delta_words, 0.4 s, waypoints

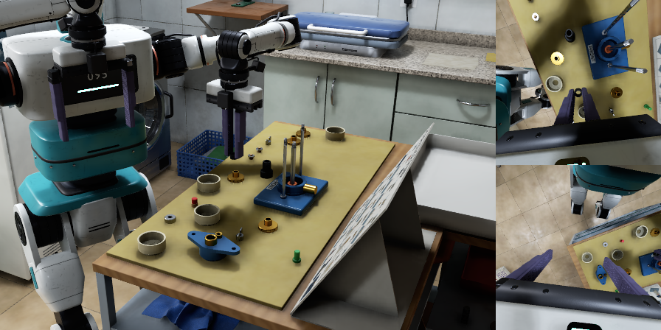R -300 436 1110, 0 100 0, 83 0 56, 128. L -30 574 1306, 0 100 -1, 83 0 -56, 19. Base. Camera 713, 0 42 91, 100 -1 0

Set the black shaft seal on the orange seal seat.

R right 0 L right 130 up 80 away 15 ccw 5 close 19 B500500500
